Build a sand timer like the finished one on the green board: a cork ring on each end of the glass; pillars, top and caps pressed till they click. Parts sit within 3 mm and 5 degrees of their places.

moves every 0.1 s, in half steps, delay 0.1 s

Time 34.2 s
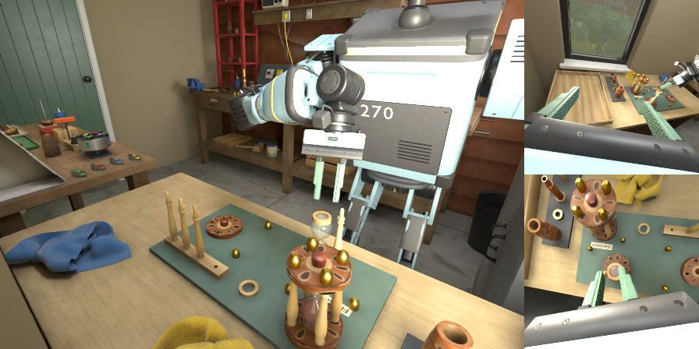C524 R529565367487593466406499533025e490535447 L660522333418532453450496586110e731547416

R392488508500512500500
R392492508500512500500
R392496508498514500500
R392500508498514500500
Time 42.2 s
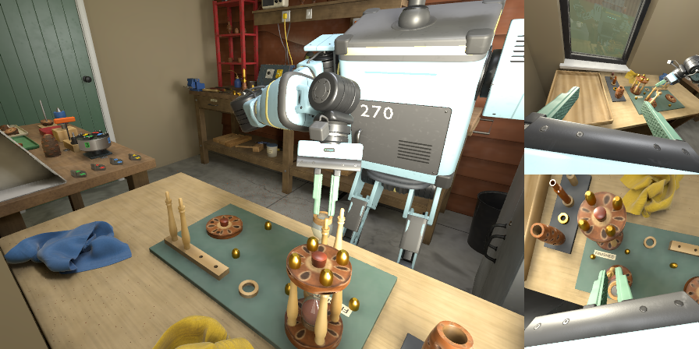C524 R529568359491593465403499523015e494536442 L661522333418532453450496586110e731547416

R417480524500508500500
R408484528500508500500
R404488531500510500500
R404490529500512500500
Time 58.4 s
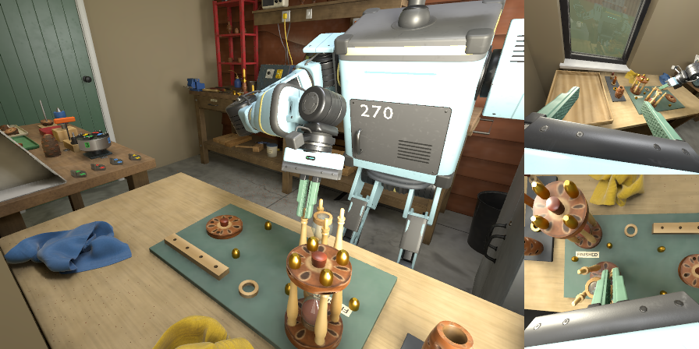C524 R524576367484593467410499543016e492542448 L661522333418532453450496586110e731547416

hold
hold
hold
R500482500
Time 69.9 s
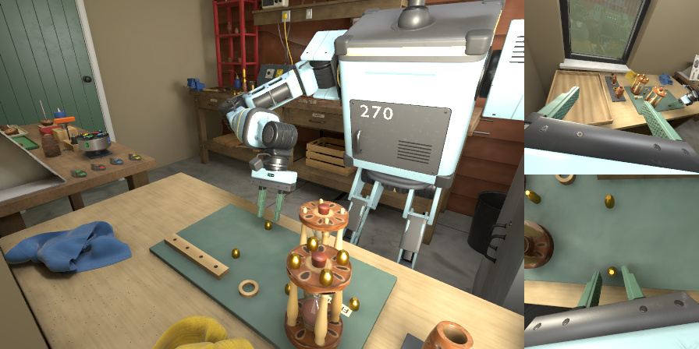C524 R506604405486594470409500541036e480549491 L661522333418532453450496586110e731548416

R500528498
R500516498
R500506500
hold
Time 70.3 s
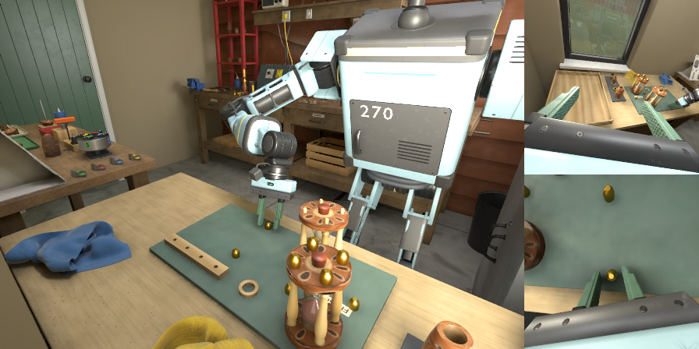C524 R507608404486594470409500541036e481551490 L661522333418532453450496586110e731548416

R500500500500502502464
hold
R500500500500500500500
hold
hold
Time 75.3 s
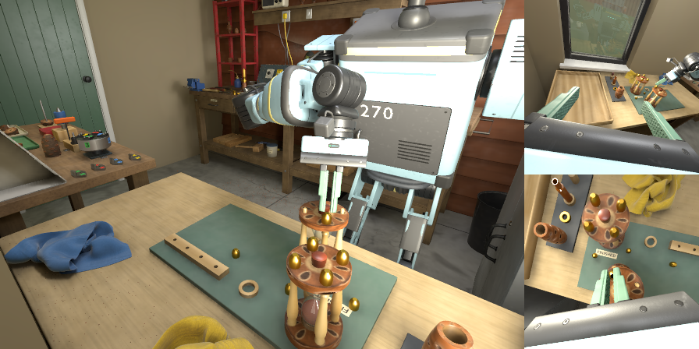C524 R533567357492594468402499522000e497534438 L661522333418532453450496586110e731548416

R500502500
R500508498
R500514498
R500518500
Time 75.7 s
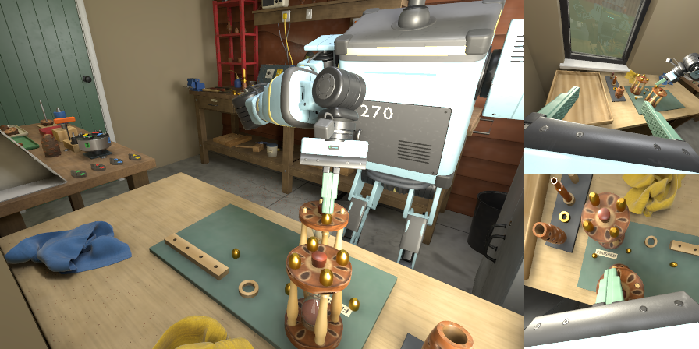C524 R533568357492594467403499522000e497535438 L661522333418532453450496586110e731547416

R500524500
R500530498
R500534498
hold
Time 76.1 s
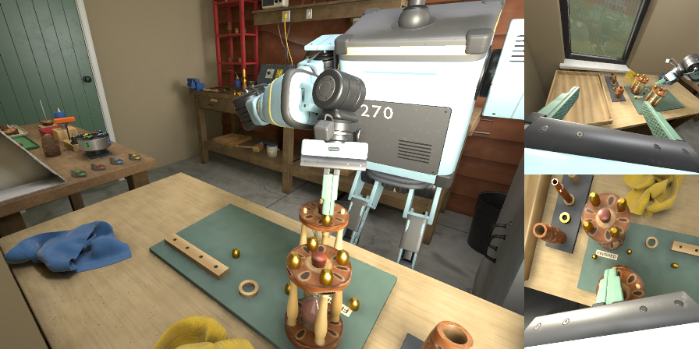C524 R533568357491594466403499522000e497535439 L661522334418532453450496586110e731547416

hold
R498518500
R498502500
R496488499
R489476498
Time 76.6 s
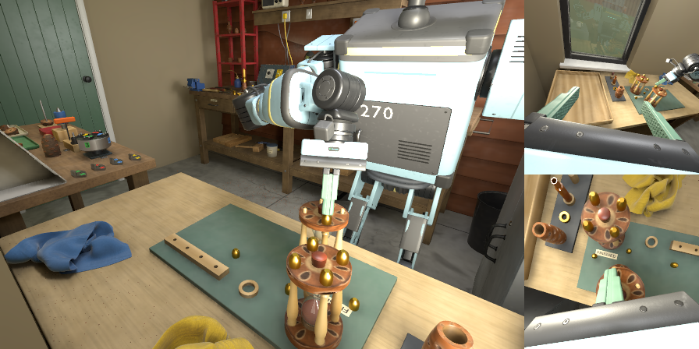C524 R533568357492594468402499522000e497534438 L661522333418533453450496586110e731548416

R467480498500502500500
R445498502500506500536
R427518510500508500500
R418534518500508500500
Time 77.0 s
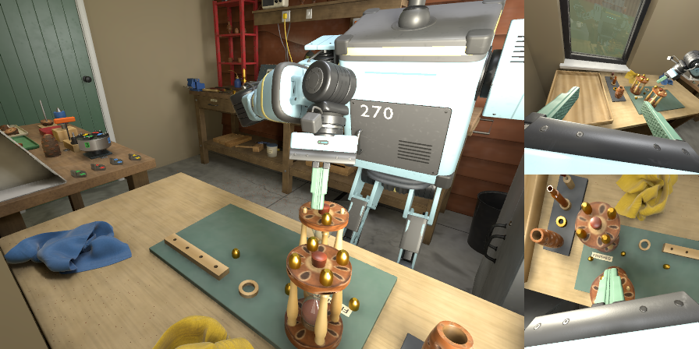C524 R524566357491594468403499525013e493533442 L661522333418532453450496586110e731548416

R419548526498510500500
R425556533498512500500
R432562537500512500500
R438564540500512500500
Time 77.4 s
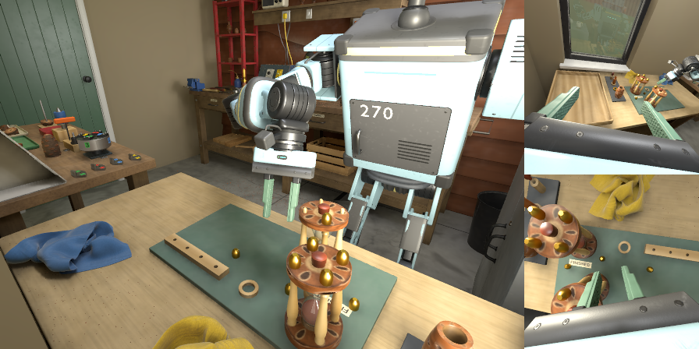C524 R507577363488594468406499533036e487539454 L661522333418532453450496586110e731548416

R443566541498512500500
R445568543498512500500
R451566542500510500500
R456560537500508500500
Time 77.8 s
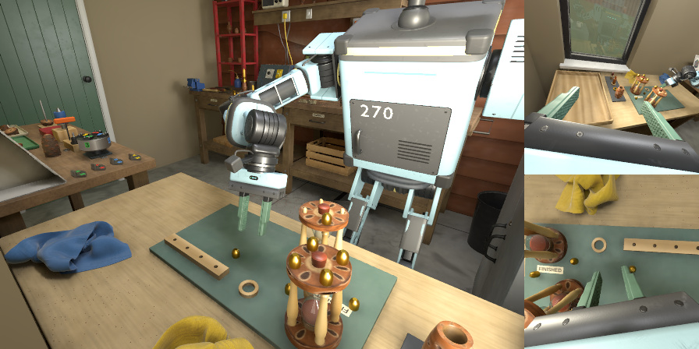C524 R494591372486594469409500541036e484545466 L661522333418532453450496586110e731548416

R466546527
R477532517500502500500
R487516507
hold
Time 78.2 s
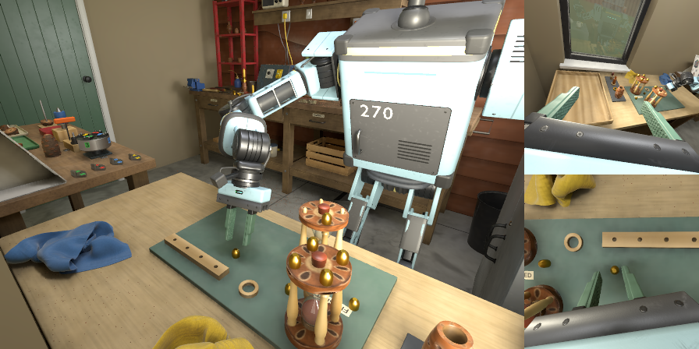C524 R488600377485594469410500544036e483548471 L661522333418532453450496586110e731548416

hold
hold
R502514498
R499530494
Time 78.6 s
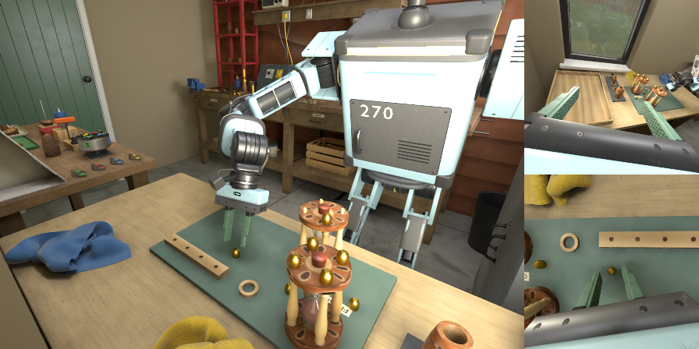C524 R487601377485594469410500544036e483548470 L661522333418532453450496586110e731547416

R499536496
R498528498
R500516498
hold
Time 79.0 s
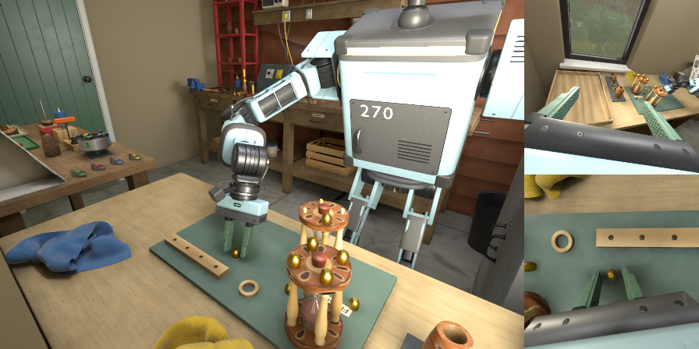C524 R487607376485594469410500544036e485550470 L660522333418532453450496586110e731548416

hold
R500500500500500500464
hold
hold
hold
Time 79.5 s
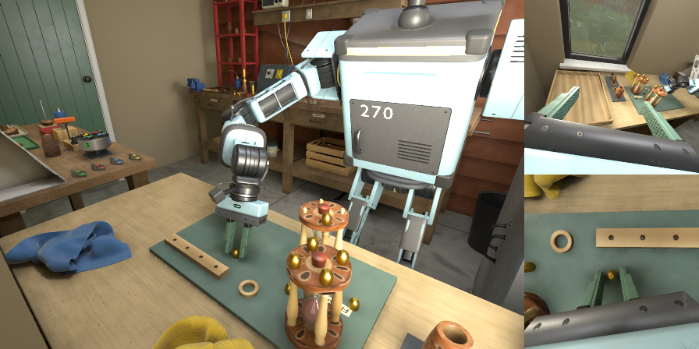C524 R487608376485594469410500544018e485550470 L660522333418532453450496586110e731548416

hold
hold
R504478499
R508454500
R522430498500496500500
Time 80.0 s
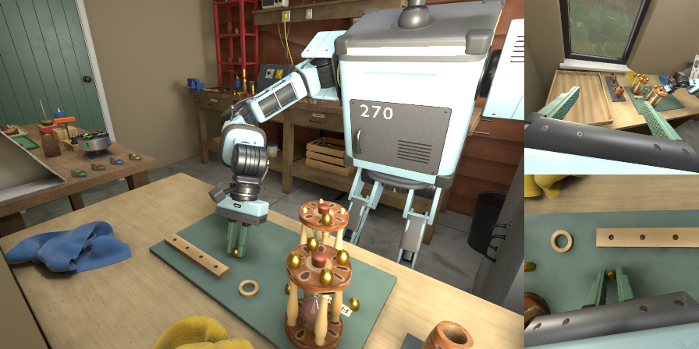C524 R488604376485594469410500544018e484549470 L660522333418532453450496586110e731548416

R538418495500492500500e489464486
R551410490500488500500
R561412488500488500500
R569420487500486500500
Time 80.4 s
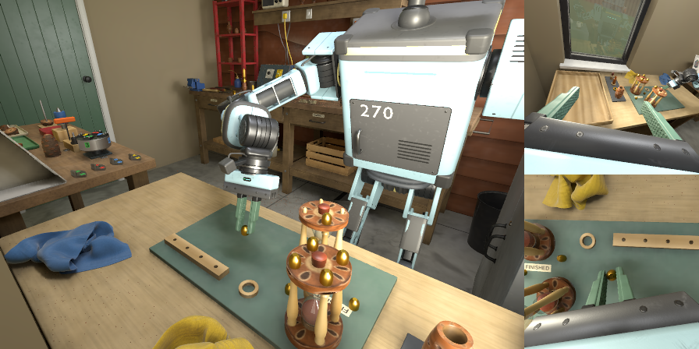C524 R497586375487594468407500538018e482541466 L660522333418532453450496586110e731547416

R575422486500486500500
R583430486502486500500
R587440485502486500500
R594452482500486500500
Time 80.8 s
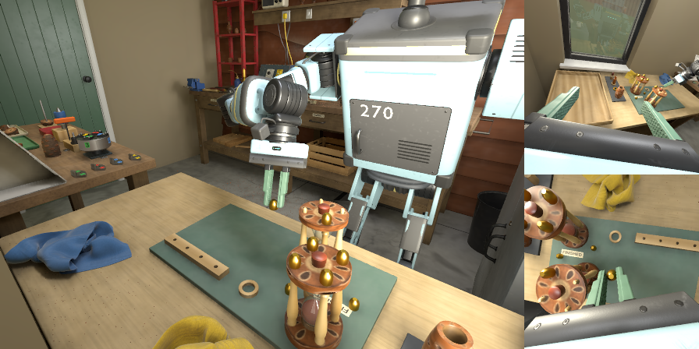C524 R514570372490594467404499527018e485536455 L660522333418532453450496586110e731547416

R598464481500486500500
R599486483500488500500
R591504485500492500500
R569516487500494500500
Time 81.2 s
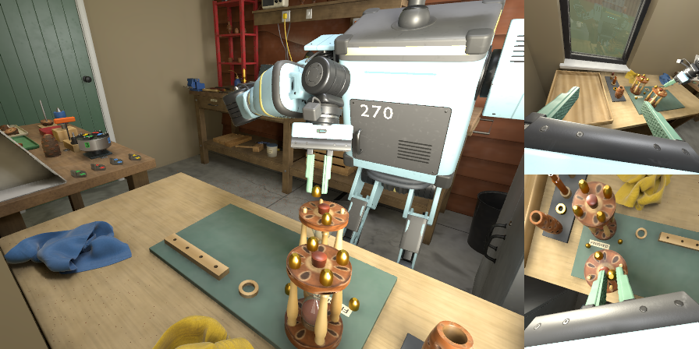C524 R535564368493594466402499518018e493535443 L661522333418532453450496586110e731547416

R541520490
R520514496
R506504499500500498500
hold
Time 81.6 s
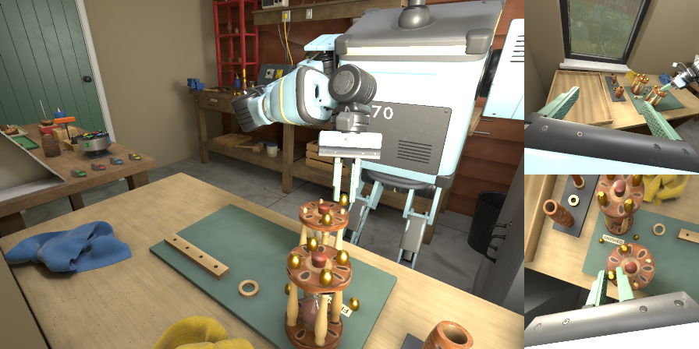C524 R543567367493594466401499517018e496536440 L660522333418532453450496586110e731547416

hold
R498510500
R498520500
R498524500
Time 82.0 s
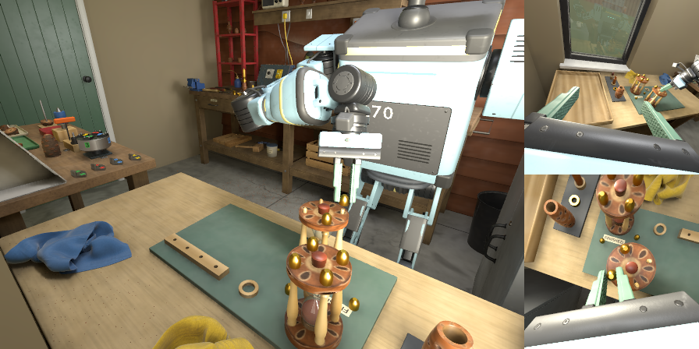C524 R543569367494594466401500516018e496538441 L661522333418532453450496586110e731547416

R500520502
R500514502
hold
hold
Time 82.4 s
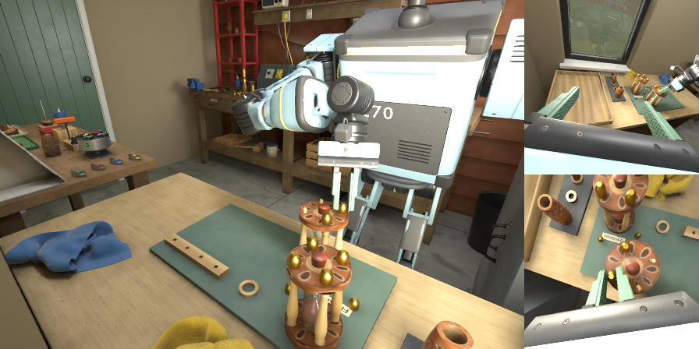C524 R543572367494594466401500516018e496539442 L661522333418532453450496586110e731547416

R500502500500500500510
R500502500500500500508
hold
hold
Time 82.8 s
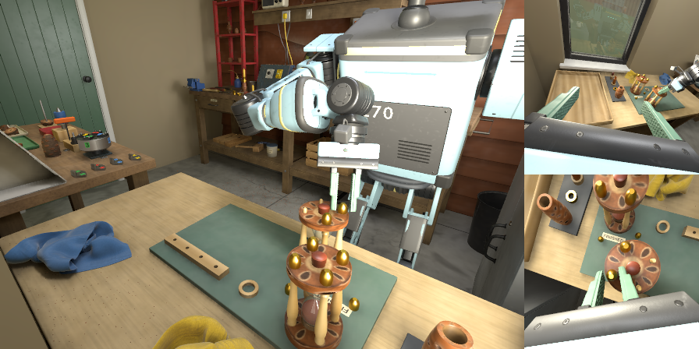C524 R543572367494594466401500516026e496539442 L660522333418532453450496586110e731547416

R500492498
R499482496
R499476494
R499476496
R500482498
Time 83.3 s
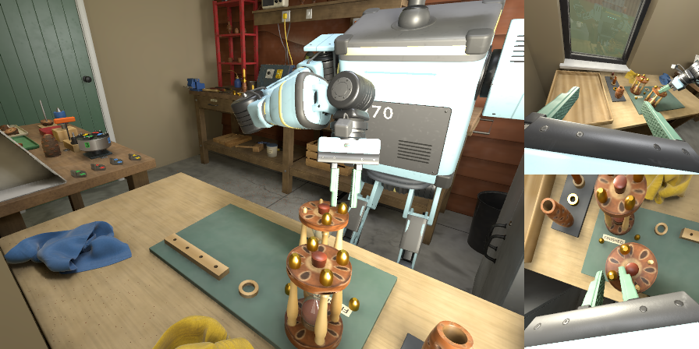C524 R543569366494594466401500516026e496537440 L661522333418532453450496586110e731547416

R500492498
hold
hold
R500500500500500500474
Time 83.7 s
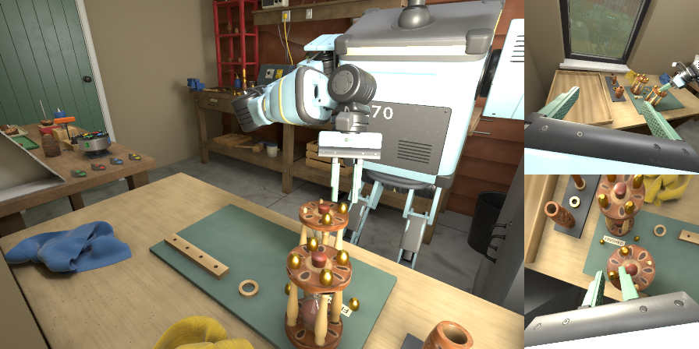C524 R543567366494594466401500516026e496536440 L660522333418532453450496586110e731547416

hold
hold
hold
R500504500
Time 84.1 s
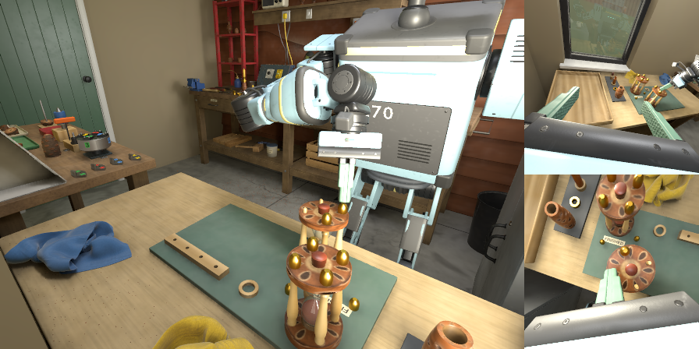C524 R543567366494594466401500516000e496536440 L661522333418532453450496586110e731547416

R500512500
R500518498
R500518498
R498526500
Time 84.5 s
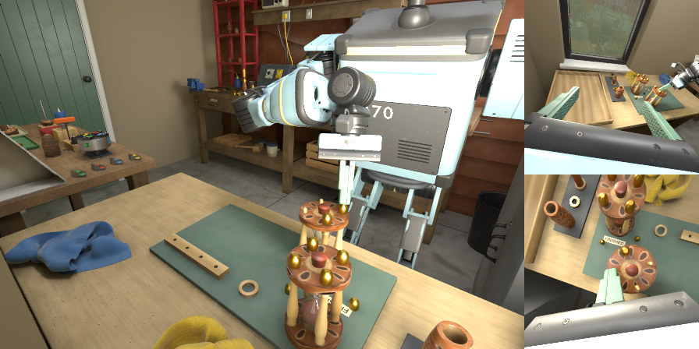C524 R543568366494594465401500516000e496537440 L661522333418532453450496586110e731547416

R498530498
R498534498
hold
hold
R498518498
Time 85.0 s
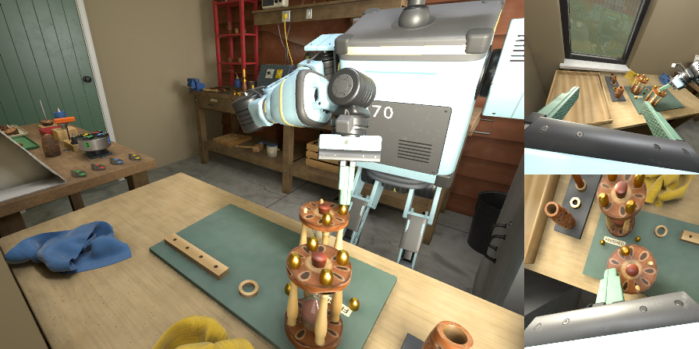C524 R543568366494593464401500516000e496537441 L661522334418532453450496586110e731547417

R498502498
R502490498
R510482498500502500500
R530484498498506500500
